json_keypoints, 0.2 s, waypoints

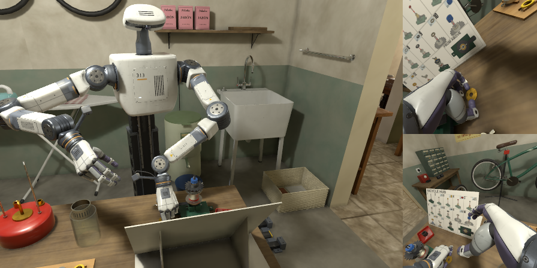R 527 -255 1050, 12 70 -70, 98 -18 0, 80, tips 15 -1 124, 24 94 125, 6 94 125, -10 40 66, -21 39 59. L 501 -96 763, 0 0 -100, -99 17 0, 15, tips 17 -25 107, 18 -66 108, 6 -44 65, -10 -41 59, -21 -41 53. Base. Camera 1230 -329 1470, -81 44 -40, 47 88 1
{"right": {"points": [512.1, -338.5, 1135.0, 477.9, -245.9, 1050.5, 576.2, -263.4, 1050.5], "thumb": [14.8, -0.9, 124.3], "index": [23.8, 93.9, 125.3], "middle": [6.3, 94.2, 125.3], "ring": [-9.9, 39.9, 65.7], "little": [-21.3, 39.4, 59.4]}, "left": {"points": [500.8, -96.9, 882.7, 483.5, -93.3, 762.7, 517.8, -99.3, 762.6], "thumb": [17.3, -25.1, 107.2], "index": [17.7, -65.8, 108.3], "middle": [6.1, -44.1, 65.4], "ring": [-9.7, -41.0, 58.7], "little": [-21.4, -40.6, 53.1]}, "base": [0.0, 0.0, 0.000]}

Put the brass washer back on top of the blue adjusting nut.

{"right": {"points": [511.5, -338.2, 1135.5, 477.5, -245.7, 1050.9, 575.7, -263.2, 1051.0], "thumb": [14.9, -0.8, 124.3], "index": [23.7, 94.0, 125.3], "middle": [6.4, 94.4, 125.3], "ring": [-10.0, 39.8, 65.7], "little": [-20.9, 39.4, 59.4]}, "left": {"points": [501.0, -87.2, 919.6, 490.7, -85.3, 799.6, 510.9, -88.1, 799.6], "thumb": [17.3, -34.2, 103.0], "index": [19.7, -53.9, 103.1], "middle": [6.1, -44.6, 64.3], "ring": [-9.7, -41.6, 57.5], "little": [-21.3, -41.2, 52.1]}, "base": [0.1, 0.2, 0.000]}
